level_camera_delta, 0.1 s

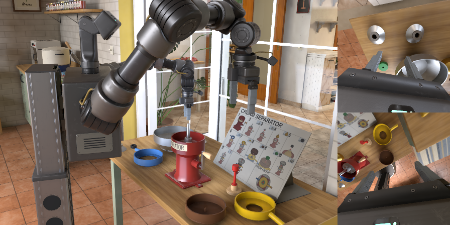R 222 254 971, 0 100 0, 25 0 -97, 110. L 106 547 1827, 0 100 0, 17 0 -99, 62. Base. Camera 678, 0 28 96, 100 0 0

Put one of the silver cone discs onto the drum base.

R500501500500500500500 L503527549500489500500 B500500500
